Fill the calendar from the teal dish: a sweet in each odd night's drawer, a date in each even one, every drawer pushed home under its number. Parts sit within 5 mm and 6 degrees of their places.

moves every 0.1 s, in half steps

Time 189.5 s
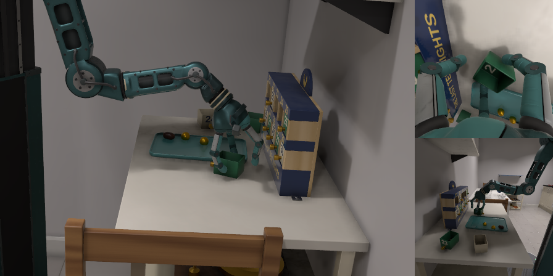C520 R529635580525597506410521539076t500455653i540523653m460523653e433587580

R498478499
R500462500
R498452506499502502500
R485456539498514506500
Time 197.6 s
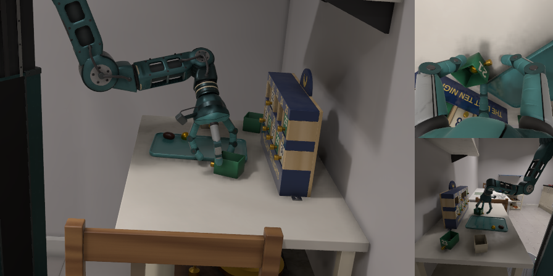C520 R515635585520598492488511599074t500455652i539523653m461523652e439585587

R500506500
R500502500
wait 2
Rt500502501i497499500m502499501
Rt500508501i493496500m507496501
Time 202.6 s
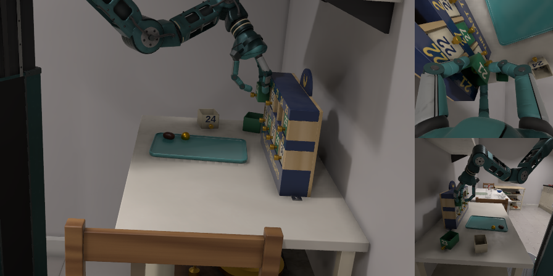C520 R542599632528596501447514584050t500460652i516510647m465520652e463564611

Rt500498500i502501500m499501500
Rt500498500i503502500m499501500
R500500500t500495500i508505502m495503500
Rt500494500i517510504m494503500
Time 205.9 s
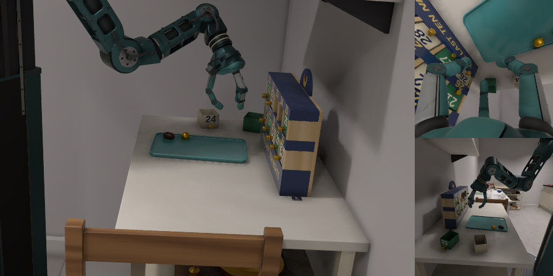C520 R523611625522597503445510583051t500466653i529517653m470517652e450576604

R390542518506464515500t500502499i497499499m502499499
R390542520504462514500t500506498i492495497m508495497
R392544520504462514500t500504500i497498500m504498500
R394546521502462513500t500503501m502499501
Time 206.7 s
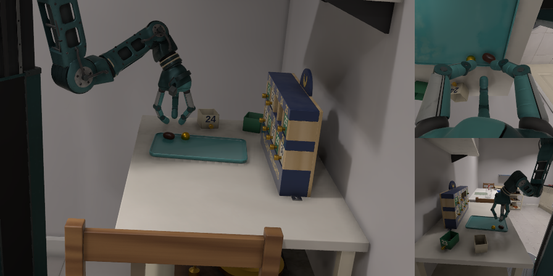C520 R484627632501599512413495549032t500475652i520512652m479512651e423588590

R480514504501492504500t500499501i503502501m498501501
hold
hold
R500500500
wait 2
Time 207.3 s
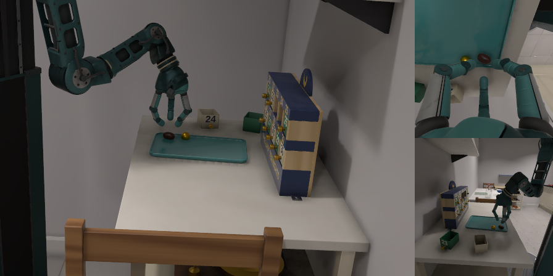C520 R482629633500599512412494547035t500474653i523513653m478513652e422588589

R503522499500496500500
R503540499500492500500
R501546498
R500538500
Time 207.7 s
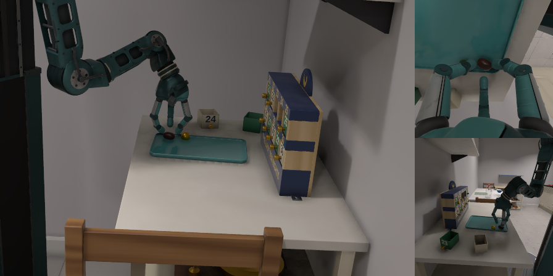C520 R483635632499599512410494544035t500474653i523513653m478513652e421588588

R500528500
R500518500
R500508500
hold
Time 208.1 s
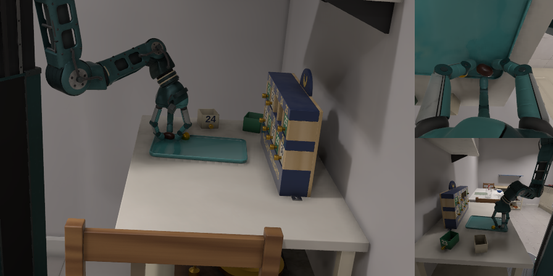C520 R483639632499599512410494544035t500474653i523513653m478513652e420589587

hold
R500500500t500503500i497499500m502499501
Rt500506500i496497500m504498501
Rm504498500
Rt500506500i495497500m505497500
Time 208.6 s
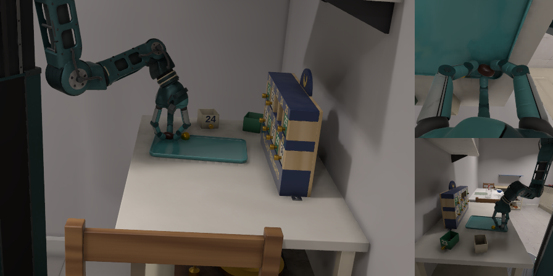C520 R483639632499599512410494544027t500479653i519511653m481511653e420589587

Rt500506500i495497500m505497500
Rt500502499i498499499m503499499
Rt500505497i494497496m507496496
Ri493496495m508495495
Rm507496496
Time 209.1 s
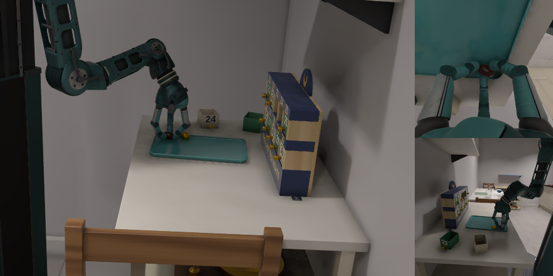C520 R483639632499599512410494544023t500481652i518510652m482510652e420589587

Rt500505498i494496498
hold
hold
R500480500
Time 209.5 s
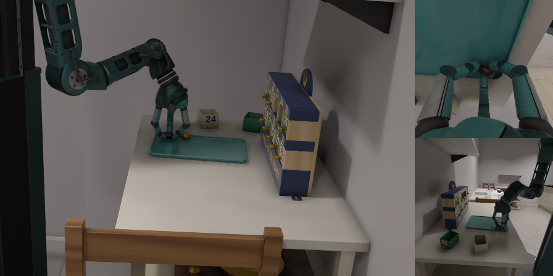C520 R483639632499599512410494544023t500481652i517510652m482510652e420589587

R504462506500498500500
R526456536498486499500
R546460569494472500500
R565466596492464499500
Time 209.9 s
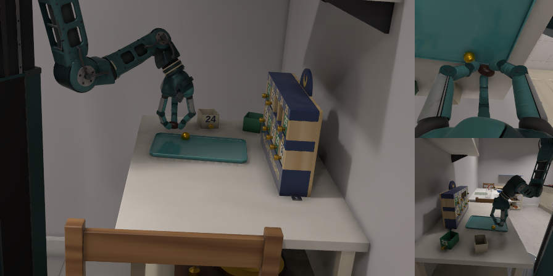C520 R487631639498599510407495535023t500481652i517510652m482510652e426587594

R572470607492460497500
R575474610492460497500
R572478607493462496500
R567484597495464496500
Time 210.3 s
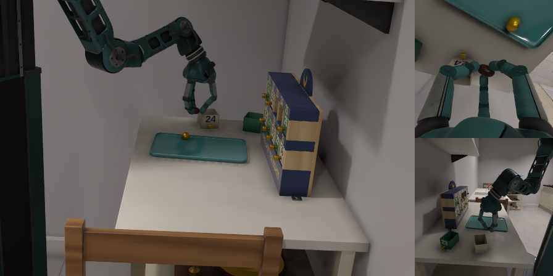C520 R502626661498600503400497509023t500481652i517510652m482510652e442577612

R556490584495468496500
R540496562497476495500
R526502541499484496500
R513504517501490498500
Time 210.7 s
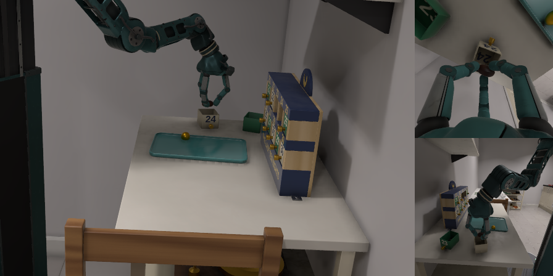C520 R511625674499600500400499490023t500481652i517510652m482510652e450566623

R506500506
hold
hold
hold
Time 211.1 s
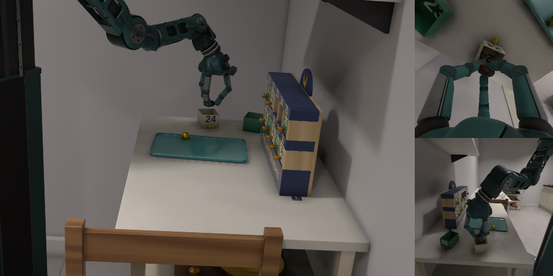C520 R512625675500600500401500488023t500481652i517510652m482510652e451565623

R501518496
R502532494501500498500
R503532492
R501518496t500504498i495497497m504497498
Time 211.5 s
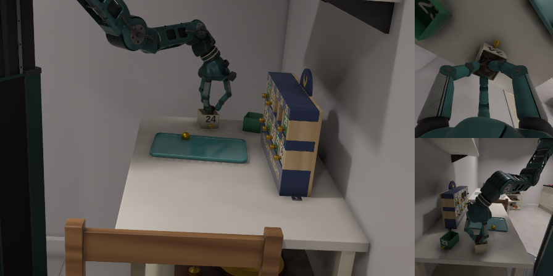C520 R513630674500600500401500488023t500481652i517510652m482510652e451566623

R500508500500500500500t500501499i498499499m501499499
Rt500499500i501500500m499500500
Rt500498501
Rt500497501i502501500m499501500
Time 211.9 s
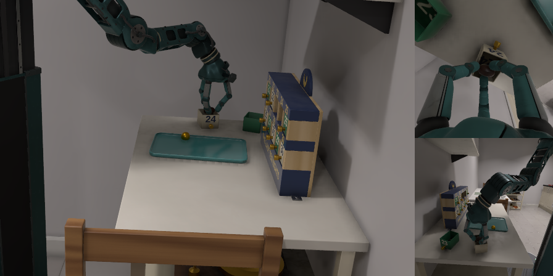C520 R513630674501600500401501488024t500481652i518511652m481511652e451565623

Rt500496501i502501500m498501500
Ri502501500
Rt500496500m500500499
R498500499t500496500i502501500m499501500
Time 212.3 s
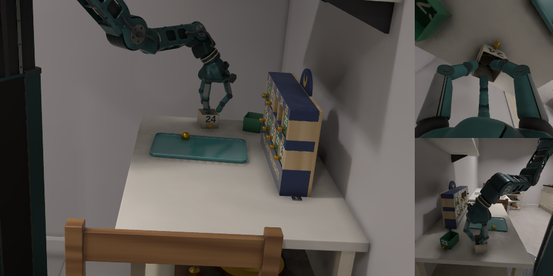C520 R513630674501600500401501488029t500477652i520512652m480511652e451566623

R498490499t500489500i506504500m492504501
R498478499500502500500t500485500i511506500m487508501
R497476508505514504500t500485500i514508500m485509500
R494482513510526508500t500488500i514508500m487508500
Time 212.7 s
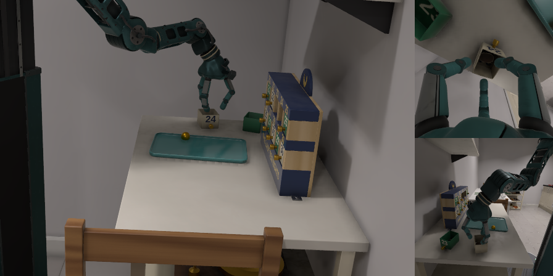C520 R512628675500600501400500492056t500462652i530517652m469518652e451566623

R491484520516534510500
R488486521518536508500
R488486521516534508500
R489488515513530506500
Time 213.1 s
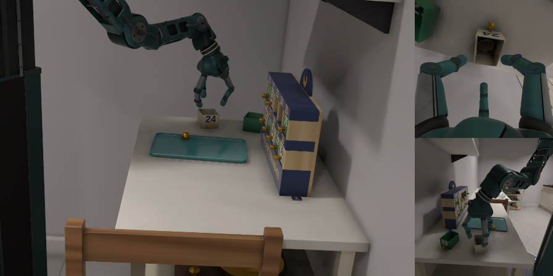C520 R510625679496599514401493516073t500455652i539523652m461522652e451564624

R492490512511524504500
R493496508508516503500
R496498505504508501500
hold
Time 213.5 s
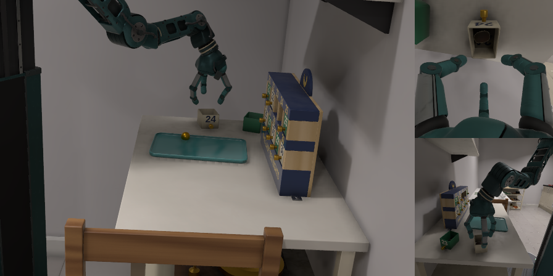C520 R508623681496598520404490528073t500455652i539523652m461523652e451564625

hold
hold
hold
R498518499
R498536499
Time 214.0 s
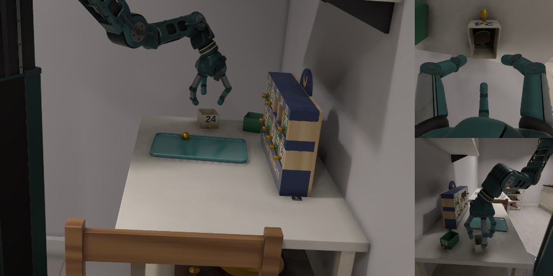C520 R508625681496598520404490528073t500455652i539523652m461523652e451564625

R498544499
R500538500502500501500
R500528500
R501516498
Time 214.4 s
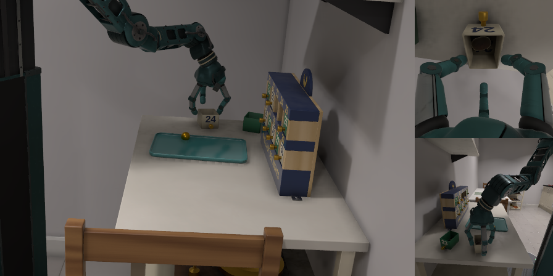C520 R508633682495598521404489528073t500455652i539523652m461523652e451564625

R501506498
hold
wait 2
Rt500505500i495497500m505497500
Ri491495500m509495500
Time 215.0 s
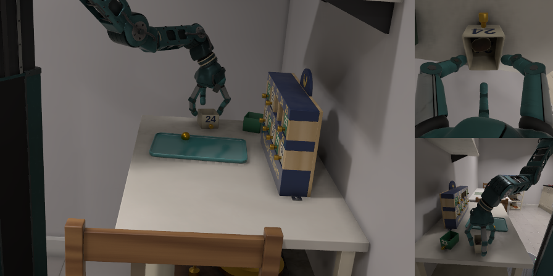C520 R508633681495598521404490528071t500456653i538522652m462522652e452564625

Rt500505500i496498500m504497500
Rt500502500i500500499m505497500
Rt500504499i496498499m503498499
Rt500508498i488493497m510494497
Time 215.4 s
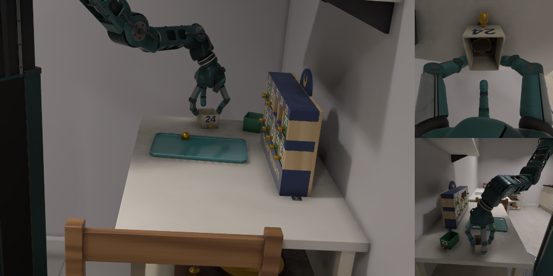C520 R508633681495598521404490528061t500460653i535520652m469518652e452564625

Rt500513497i481489495m514492495
Rt500513496m513493495
R500492500t500516496i482490494m509495497
R500478500
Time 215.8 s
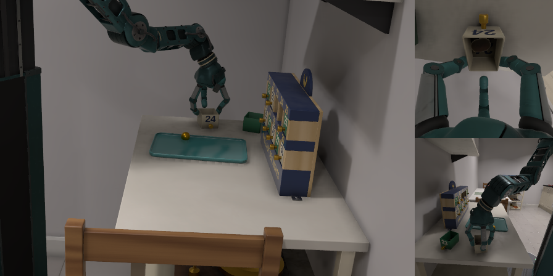C520 R508633681495598521404490528048t500461652i533519652m483510647e451564625

R500474494498512499500m501499500
R500482481496534501500
R501494471496548501500
R502498469496552501500
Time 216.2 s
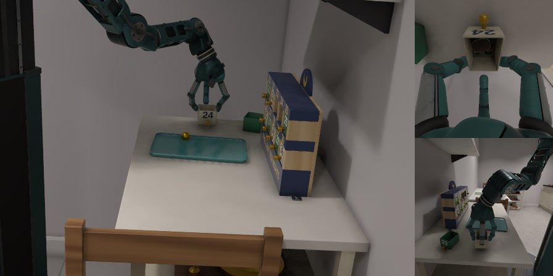C520 R509629678499598520412490546046t500461652i533519652m485509647e451564625

R501504473496544501500
R501504484496532501500
R499504489497518501500
R499500496498508499500
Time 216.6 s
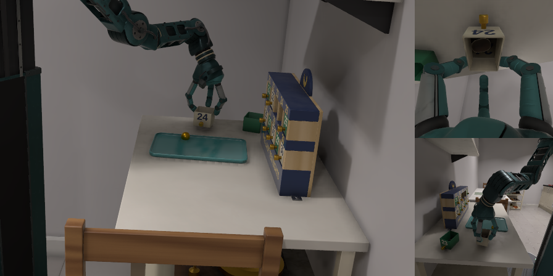C520 R509630674503598517425491566046t500461652i533519652m485509647e452563626

hold
hold
hold
hold
R500510500
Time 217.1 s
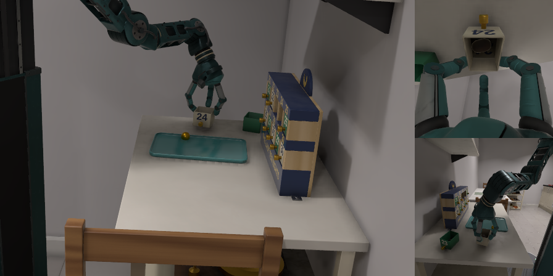C520 R509630674504599517426492567046t500461652i533519652m485509647e451563626

R501520498
R501520498
R502512501t500511497i486492496
Rt500504499i495497499
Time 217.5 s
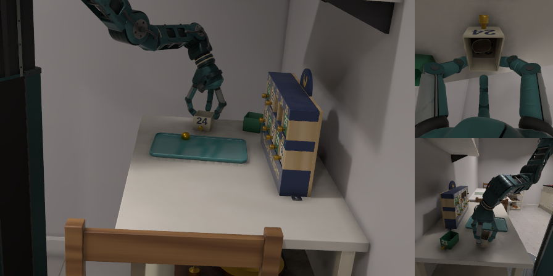C520 R509633674504599517426492567047t500461652i533519652m485509647e452562626

Rt500499500i501500500
Rt500499500m499501500
Rt500499500i501501500m498501500
Rt500498500i502501500m497502500
Rt500495500i505503500m492505502
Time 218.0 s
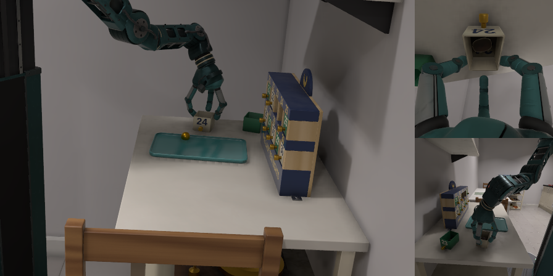C520 R509633674504599517426492567052t500458652i535520652m483510647e452562627

Rt500493500i506503500m483510504
Rt500496500i504502500m482510504
Rt500500501i501500500m487508503
R500498500t500502500m493504501
